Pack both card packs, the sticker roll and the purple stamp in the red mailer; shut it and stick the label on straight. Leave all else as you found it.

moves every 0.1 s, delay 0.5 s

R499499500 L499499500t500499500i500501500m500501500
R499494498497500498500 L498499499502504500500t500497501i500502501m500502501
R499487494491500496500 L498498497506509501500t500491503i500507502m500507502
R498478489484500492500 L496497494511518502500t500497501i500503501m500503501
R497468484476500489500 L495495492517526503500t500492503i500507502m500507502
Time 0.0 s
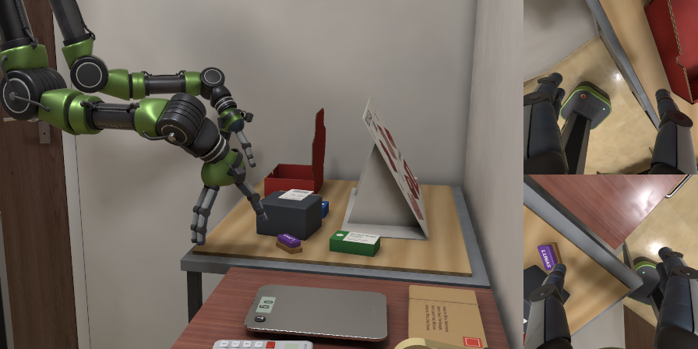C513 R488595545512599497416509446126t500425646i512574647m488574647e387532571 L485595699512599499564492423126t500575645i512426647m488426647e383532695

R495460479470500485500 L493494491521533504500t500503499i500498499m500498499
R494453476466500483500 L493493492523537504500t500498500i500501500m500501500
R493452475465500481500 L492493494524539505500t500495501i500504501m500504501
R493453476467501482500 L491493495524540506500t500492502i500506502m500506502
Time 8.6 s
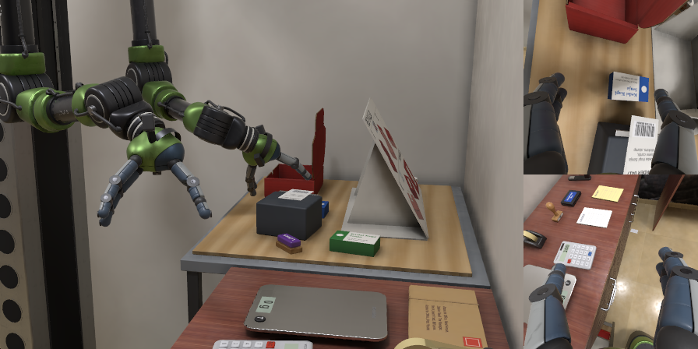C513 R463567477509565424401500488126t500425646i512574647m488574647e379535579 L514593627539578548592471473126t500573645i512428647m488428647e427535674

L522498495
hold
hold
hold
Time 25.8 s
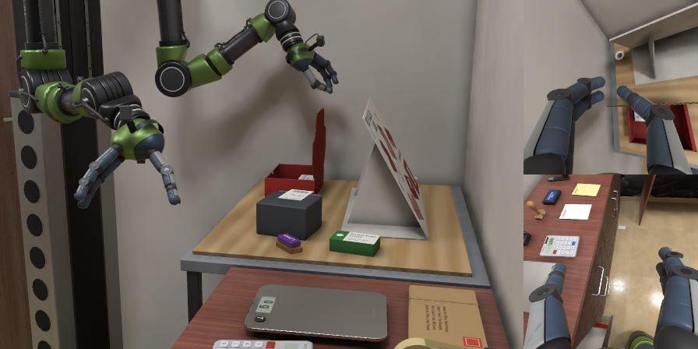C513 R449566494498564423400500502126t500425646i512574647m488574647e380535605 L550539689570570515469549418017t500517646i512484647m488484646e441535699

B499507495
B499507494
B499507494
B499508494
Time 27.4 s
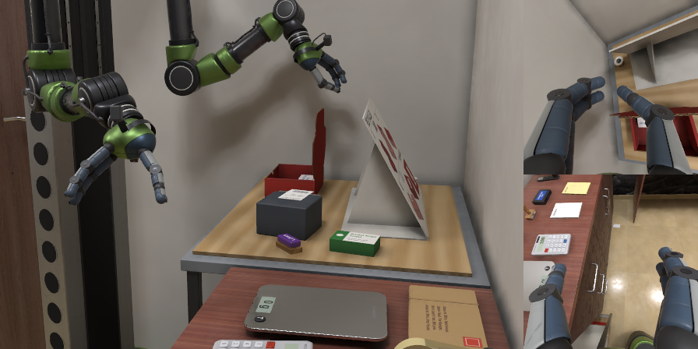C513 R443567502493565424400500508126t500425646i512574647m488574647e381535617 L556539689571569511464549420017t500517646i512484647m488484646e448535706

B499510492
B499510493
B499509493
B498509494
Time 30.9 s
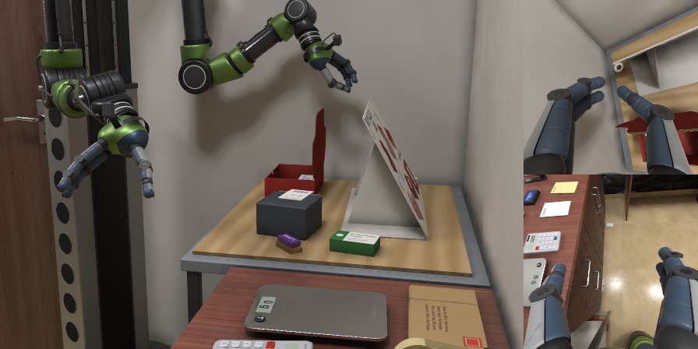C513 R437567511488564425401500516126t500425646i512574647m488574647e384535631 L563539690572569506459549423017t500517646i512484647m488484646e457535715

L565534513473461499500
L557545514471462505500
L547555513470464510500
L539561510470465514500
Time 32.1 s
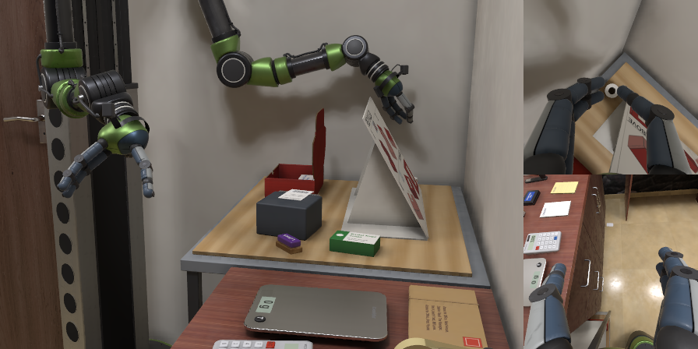C513 R437567511488564425401500516126t500425646i512574647m488574647e384535631 L606566696547585522547497412017t500518646i512484647m488484646e486529711

hold
hold
hold
hold
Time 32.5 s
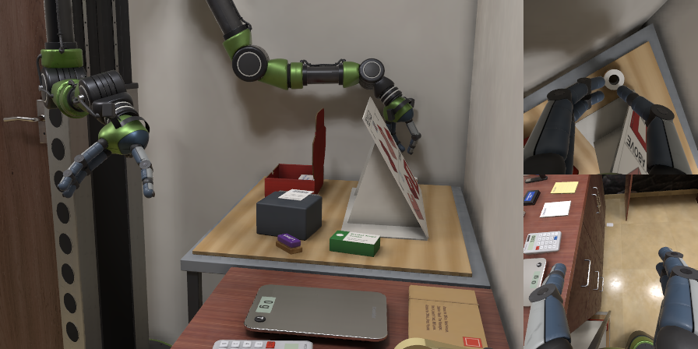C513 R437567511488564425401500516126t500425646i512574647m488574647e384535631 L606588695522597511569493428017t500518646i512484647m488484646e496525711

L501510501
L501520502
L502527503
L502528503
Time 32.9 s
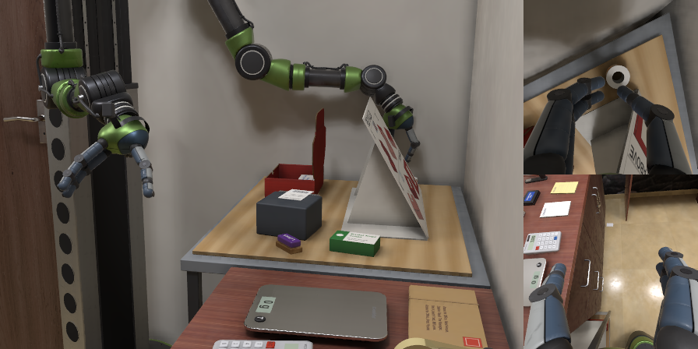C513 R437567511488564425401500516126t500425646i512574647m488574647e384535632 L605592695517598508572493431017t500518646i512484647m488484646e497525711

L502526502
L501524502
L501522501
L501519501
L500513501
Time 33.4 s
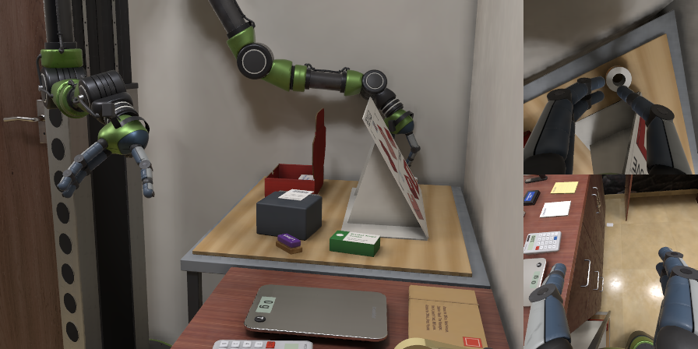C513 R437567511488564425401500516126t500425646i512574647m488574647e384535631 L605596696517598508572493431017t500518646i512484647m488484646e499524711

hold
L499502500
L499500500
hold
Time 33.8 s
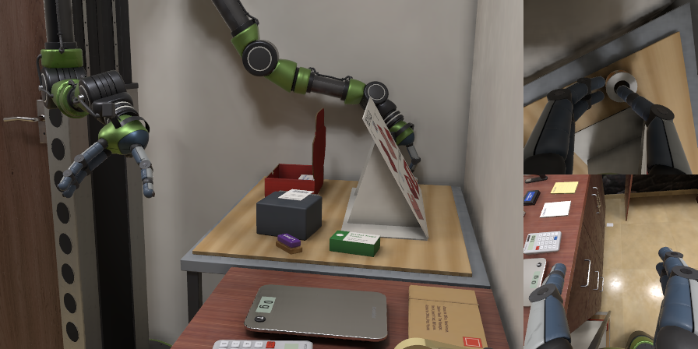C513 R437567511488564425401500516126t500425646i512574647m488574647e384535631 L606604696517598508572493431017t500518646i512484647m488484646e503522711

hold
hold
hold
hold
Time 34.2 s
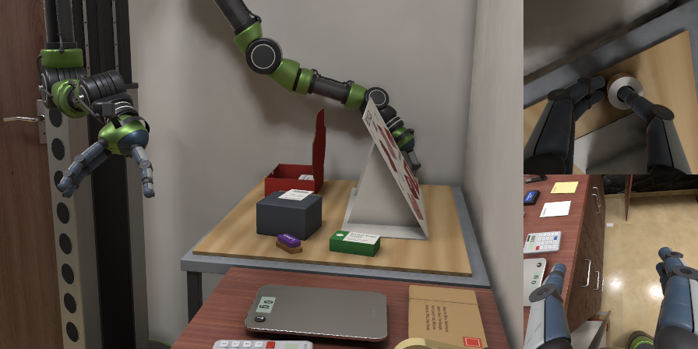C513 R437567511488564425401500516126t500425646i512574647m488574647e384535631 L607608696517598508572493431017t500517646i512484647m488484646e505520711

L498499499
hold
hold
L499499500
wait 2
Lt500496500i500505500m500504500
Lt500495500m500505500
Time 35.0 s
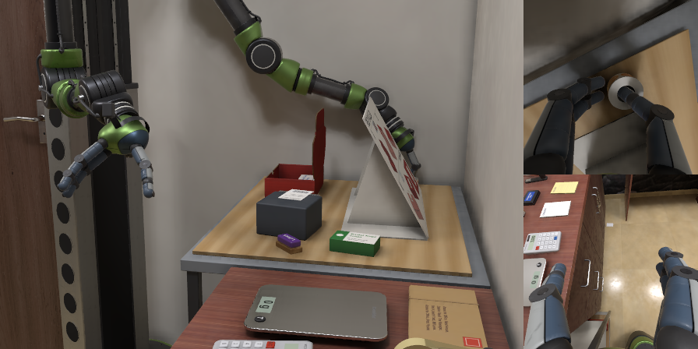C513 R437567511488564425401500516126t500425646i512574647m488574647e384535631 L607608696517598508572493431017t500517646i512484647m488484646e505520711

Lt500495500i500505500
Lt500501500i500506500m500505500
Li500505500m500501500
Lt500498499i500501499
Lt500490497i500503498m500504498
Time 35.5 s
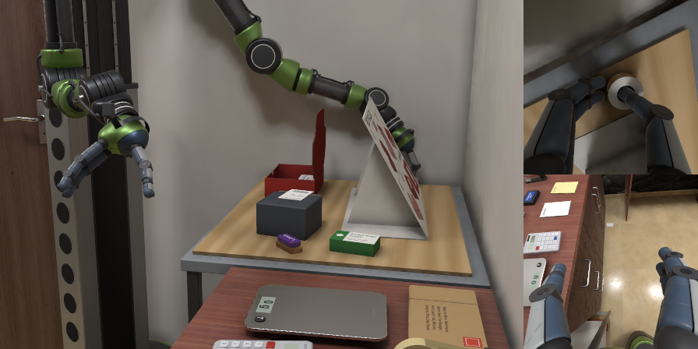C513 R437567511488564425401500516126t500425646i512574647m488574647e384535631 L607608696517598508572493431014t500516646i512485647m488485647e505520711

Lt500484493i500507496m500509496
Lt500483492i500511495m500512495
Lt500485493i500512495
Lm500512495
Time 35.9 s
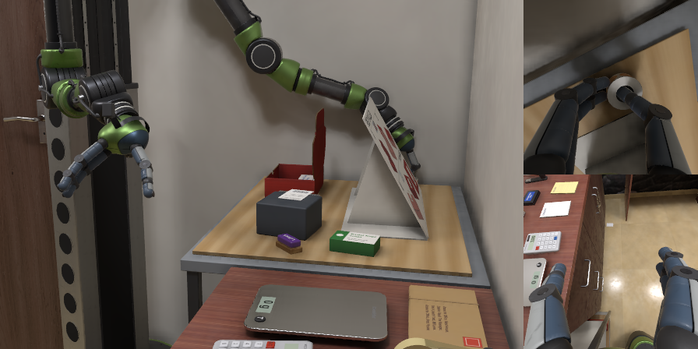C513 R437567511488564425401500516126t500425646i512574647m488574647e384535631 L607608696517598508572493431009t500516646i512490647m488489647e505520711

hold
L499497500i500512495
L499487500
L499474499500500499500
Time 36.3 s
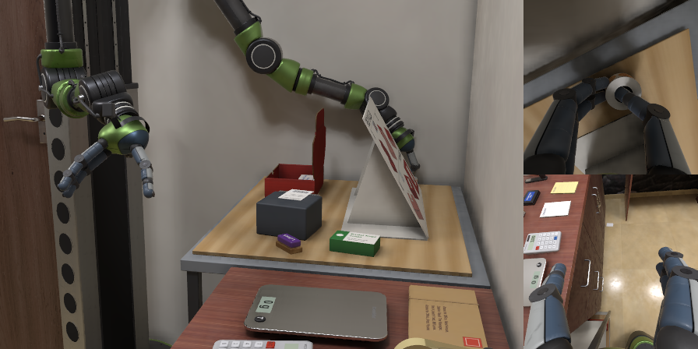C513 R437567511488564425401500516126t500425646i512574647m488574647e384535631 L607608696517598508572493431005t500511644i512490646m488489646e505520711

L501459497500501497500
L502447494500502494500
L503436490500504490500
L502427487501506487500
L498421484502507484500
L493418483502507483500
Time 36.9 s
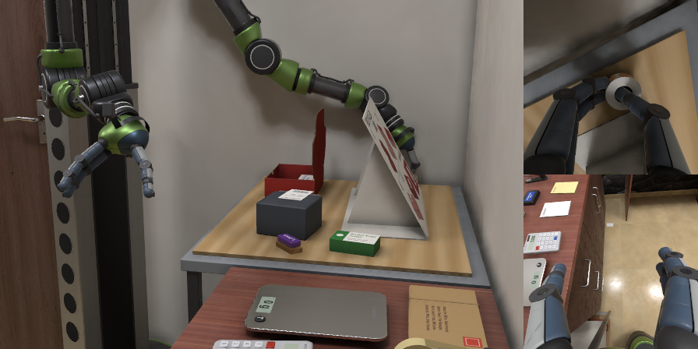C513 R437567511488564425401500516126t500425646i512574647m488574647e384535631 L607606696517598508572493431005t500511645i512490646m488489646e504521711

L485419483503508482500
L478420484504508482500
L468423484506508482500
L460426484507507482500
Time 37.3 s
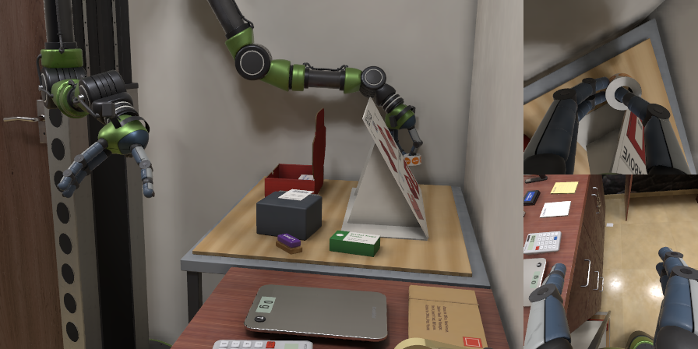C513 R437567511488564425401500516126t500425646i512574647m488574647e384535632 L608588694526596507569487429005t500511645i512490646m488489646e496525711

L450434484509507483500
L441442484511507484500
L431455485513507486500
L424468486515506489500
